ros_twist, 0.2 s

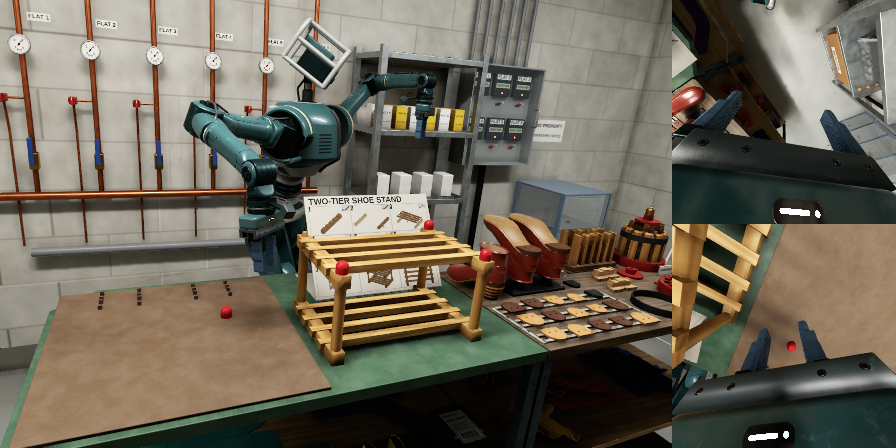R 227 -677 181, 10 -2 -99, -13 -99 0, 40. L 390 335 417, 0 0 -100, 0 100 0, 110. Base. Camera 680 -1562 578, -30 91 -28, 94 33 7

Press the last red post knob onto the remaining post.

right_twist: {linear: {x: -0.176, y: 0.029, z: -0.164}, angular: {x: 0.02, y: 0.14, z: -0.29}}
right_gripper: {position: 0.040}
left_twist: {linear: {x: 0.000, y: 0.000, z: 0.000}, angular: {x: 0.00, y: 0.00, z: 0.00}}
left_gripper: {position: 0.110}
cmd_vel: {linear: {x: 0.000, y: 0.000}, angular: {z: 0.00}}
